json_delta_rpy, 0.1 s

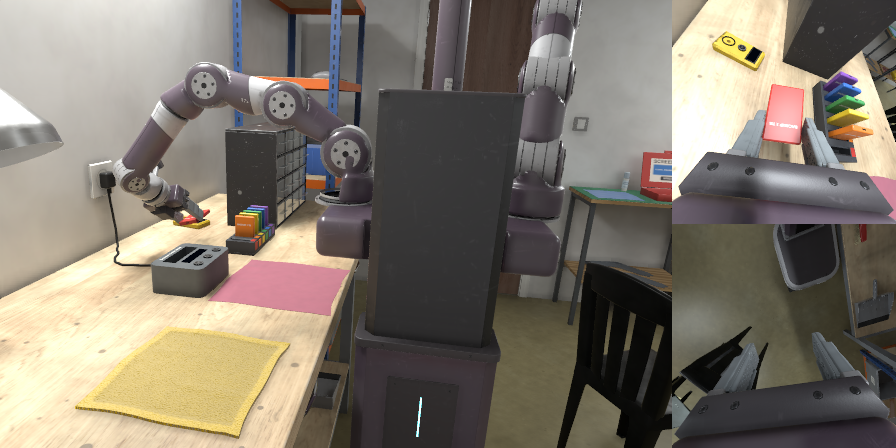R 299 -250 282, -9 1 -100, 13 99 0, 76. L 184 623 238, 77 -20 -60, -5 -97 25, 51. Base. Camera -919 48 562, 95 15 -27, 17 -98 4

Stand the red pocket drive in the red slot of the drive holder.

{"left": {"position": {"x": -4.9, "y": -3.3, "z": 6.2}, "rotation": {"roll": -4.2, "pitch": 0.1, "yaw": 5.5}, "grip": 0.44}}
